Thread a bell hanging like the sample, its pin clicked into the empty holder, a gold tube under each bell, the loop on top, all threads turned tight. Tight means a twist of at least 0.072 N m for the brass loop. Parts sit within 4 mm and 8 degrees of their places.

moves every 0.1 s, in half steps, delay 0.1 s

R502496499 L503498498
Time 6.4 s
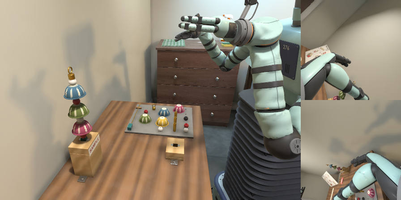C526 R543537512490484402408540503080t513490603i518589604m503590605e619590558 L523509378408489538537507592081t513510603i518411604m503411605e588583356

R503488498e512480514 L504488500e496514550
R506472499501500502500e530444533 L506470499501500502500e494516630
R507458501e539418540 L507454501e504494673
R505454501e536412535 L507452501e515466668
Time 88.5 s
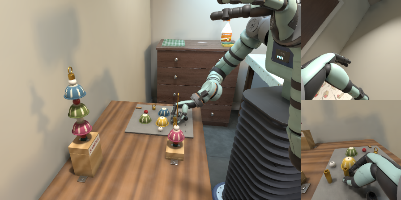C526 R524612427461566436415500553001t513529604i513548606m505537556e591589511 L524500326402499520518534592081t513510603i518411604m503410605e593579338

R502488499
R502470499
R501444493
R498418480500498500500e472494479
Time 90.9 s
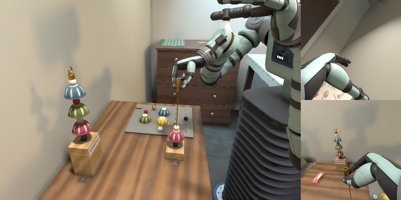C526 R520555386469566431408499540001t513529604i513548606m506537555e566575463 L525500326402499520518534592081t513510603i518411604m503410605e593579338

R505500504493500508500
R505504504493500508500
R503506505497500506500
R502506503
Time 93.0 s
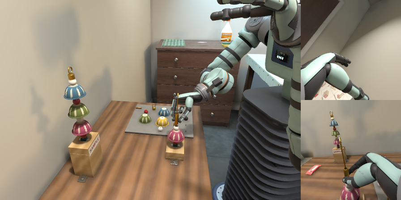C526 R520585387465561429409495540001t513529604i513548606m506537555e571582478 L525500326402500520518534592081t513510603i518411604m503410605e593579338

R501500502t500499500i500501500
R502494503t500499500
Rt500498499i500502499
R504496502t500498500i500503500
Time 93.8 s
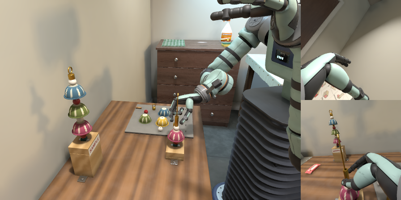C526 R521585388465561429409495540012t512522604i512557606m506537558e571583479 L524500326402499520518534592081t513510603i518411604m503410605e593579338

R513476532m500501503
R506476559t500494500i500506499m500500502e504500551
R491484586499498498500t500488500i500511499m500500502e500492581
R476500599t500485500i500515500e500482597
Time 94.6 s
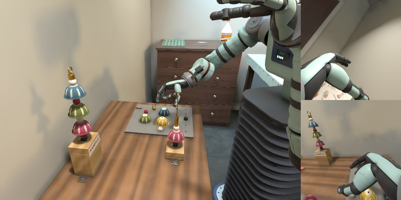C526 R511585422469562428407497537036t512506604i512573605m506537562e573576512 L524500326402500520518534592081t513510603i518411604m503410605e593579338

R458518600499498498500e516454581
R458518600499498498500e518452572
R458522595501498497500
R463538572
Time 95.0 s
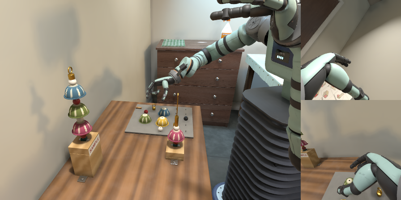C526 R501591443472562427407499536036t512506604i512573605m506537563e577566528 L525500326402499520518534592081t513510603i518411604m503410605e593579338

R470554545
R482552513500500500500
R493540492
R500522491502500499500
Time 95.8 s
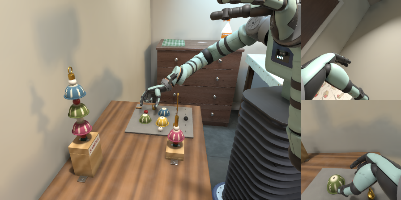C526 R496603447473563427406500535036t512506604i512573605m506537563e578569527 L525500326402499520518534592081t513510603i518411604m503410605e593579338

R499504489
R495514482
R491524473
R489530465e485520462
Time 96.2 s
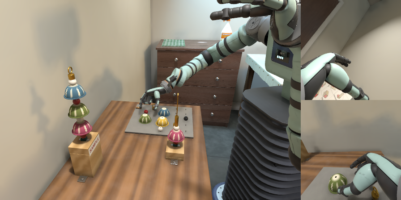C526 R495606443473563427406500535036t512506604i512573605m506537563e577572523 L524500326402500520518534592081t513510603i518411604m503410605e593579338

R491528468
R493522476
R496514484
R498510488t500504500i500497500
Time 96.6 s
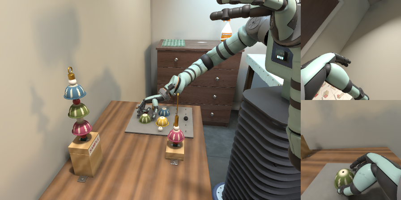C526 R493612438473563427406500535036t512506604i512573605m506537563e576575517 L524500326402500520518534592081t513510603i518411604m503410605e593579338

R499506494t500506500i500495500
R501500497
R502498499t500505500i500495500
Rt500504500i500495500
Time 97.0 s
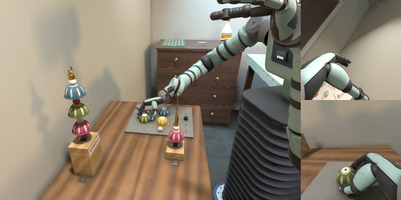C526 R492613437473563427406500535029t512511604i512569605m506537563e575576515 L524500326402499520518534592081t513510603i518411604m503410605e593579338

Rt500501500i500498500
Rt501505500i501494500m500500498
Rt501507499i501492499m500500497
hold
R502494499t500509499i501491499m500500497
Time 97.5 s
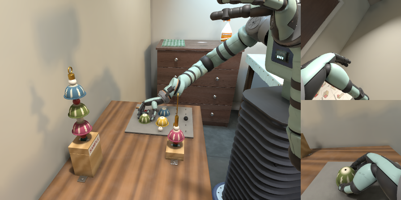C526 R492613437473563427406500535028t513511604i513567605m506537560e575576515 L524500326402500520518534592081t513510603i518411604m503410605e593579338

R502478499m500500497
R503458498
R511432482m500500497e483480507
R520414466500502500500e478480498
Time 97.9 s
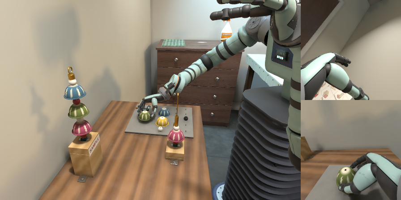C526 R493605435472563427406500535027t513512604i513566605m506537557e574574517 L524500326402499520518534592081t513510603i518411604m503410605e593579338

R528410452e478488485
R533412440m500500498e476494470
R535414436500502500500e473498460
R535412436e469498453
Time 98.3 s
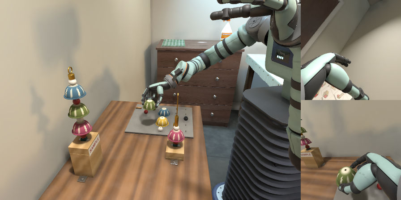C526 R500586423471563428407500537027t513512604i513566605m506537555e569572511 L525500326402499520518534592081t513510603i518411604m503410605e594579338

R536414438500502500500m500501498e467496445
R534414439e467492438
R534414439498502501500e467488429
R536414438e467486422
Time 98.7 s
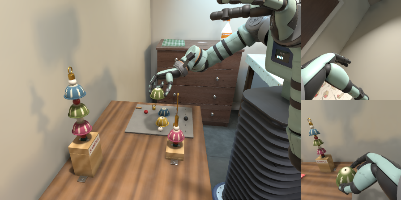C526 R508568410470563428408500539028t513512604i513566605m506538553e562571498 L524500326402499520518534592081t513510603i518411604m503410605e593579338

R537420435500502500500e469486414
R538432433500504500500e476484410
R540458429e490490414
R540484429e506506418
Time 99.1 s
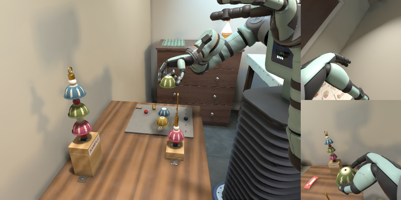C526 R516554395469563429408500540028t513512604i513566605m506538553e558568479 L524500326402499520518534592081t513510603i518411604m503410605e593579338

R530512448e515516445
R520530470e512514481
R508536491e511512503
R503534501e514518508
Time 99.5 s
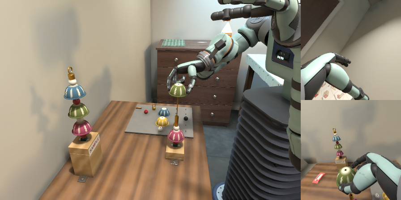C526 R520560387468563429409500541028t513512604i513566605m506538553e561572472 L525500326402499520518534592081t513510603i518411604m503410605e593579338

R502520503e511514503
hold
hold
Rt502509499i500492499
hold
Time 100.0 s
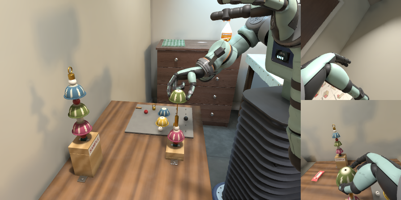C526 R520563387469563429409500540028t513512604i513566605m506538553e563574472 L525500326402499520518534592081t513510603i518411604m503410605e593579338

hold
R502496503
hold
hold
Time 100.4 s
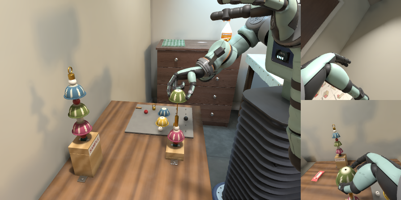C526 R520563387469562429409500540028t514512604i512566605m506538553e563574473 L525500326402499520518534592081t513510603i518411604m503410605e593579338

Rt499509499
hold
hold
R504500502
R503504501
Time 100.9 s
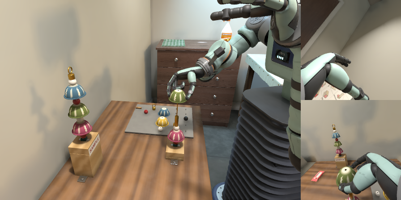C526 R520563387469562429409500540028t513512604i512566605m506538553e563574473 L525500326402499520518534592081t513510603i518411604m503410605e593579338

R500506500
R501508502
R501508502
R503508501
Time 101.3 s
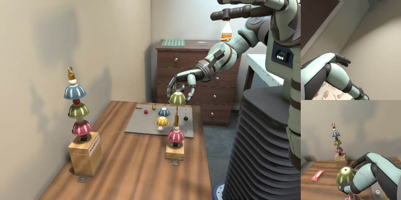C526 R520565387468562429409500540028t513512604i512566605m506538553e563575473 L525500326402499520518534592081t513510603i518411604m503410605e593579338

R504508502
hold
hold
R501498502
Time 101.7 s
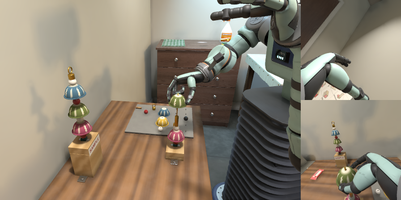C526 R520567387469562429409500540028t513512604i512566605m506538553e564575474 L525500326402499520518534592081t513510603i518411604m503410605e593579338

R501510502
R504526502
R504546502
R502560503e524526514
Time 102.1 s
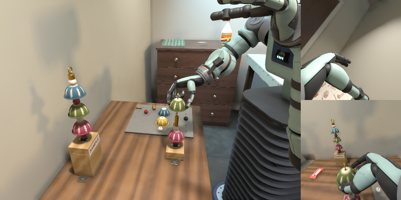C526 R521573387469562429408500540028t513512604i512566605m506538553e566577476 L525500326402499520518534592081t513510603i518411604m503410605e593579338

R502554503
R504540502
R502526503
R502516503t500507500i501494500
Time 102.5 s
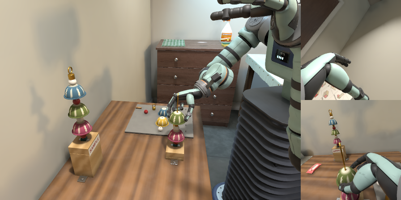C526 R521583387468562429409500540028t513512604i512566605m506538553e569581478 L525500326402499520518534592081t513510603i518411604m503410605e593579338

R504508502t500502500i500498500
Rt500499500i500501500
R502496503i500501500
Rt500498500i500502500
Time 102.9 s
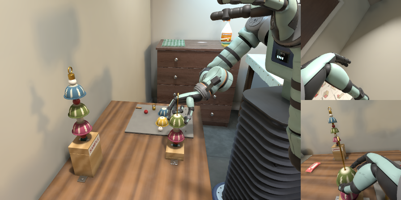C526 R521584387468562429409500540030t513511605i512568605m506538553e570581479 L525500326402499520518534592081t513510603i518411604m503410605e593579338

R502494503t500497500i500502500
Rt500494500i500505500m500500501
R504496502i500505500m500499505
R505494504m500498506
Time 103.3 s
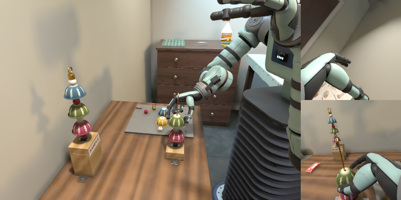C526 R521584388469563429409500540035t513507605i512571605m506538553e570581479 L525500326402499520518534592081t513510603i518411604m503410605e593579338

R510484517i500502500m500499506
R514472533t500503500i500497500m500500506
R515464558t500509500i500491500e503502542
R511464584t500512500i500488500e505498566
